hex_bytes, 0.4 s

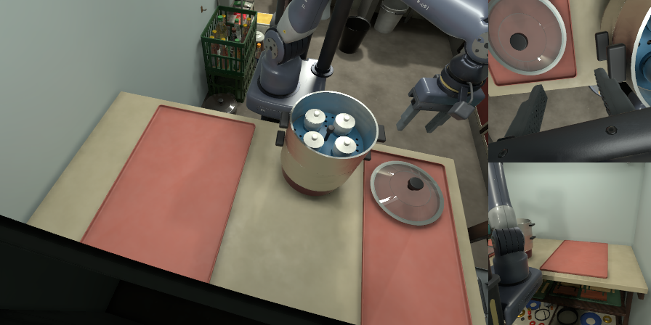R 409 463 382, 0 100 1, -100 0 8, 57. Base. Camera 738, 1 86 52, 100 -1 0

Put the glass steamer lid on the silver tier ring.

9494B1A9D7E98096BE79F800800800
